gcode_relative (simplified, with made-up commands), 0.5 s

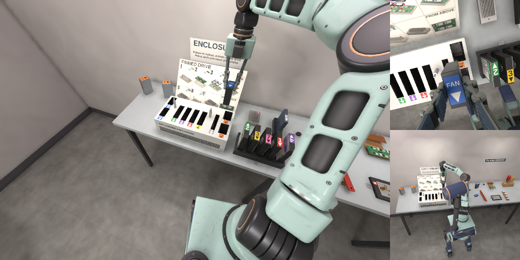R 546 97 323, -9 1 -100, -15 -99 0, 29. Base. Head 11 53. Camera -6 149 690, 60 12 -79, 19 -98 0

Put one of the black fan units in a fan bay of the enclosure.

G91 G1 X0.0 Y0.0 Z0.0 A0.0 B0.0 C0.0 S1.4
M100 (base) 13.4 88.2 0.0
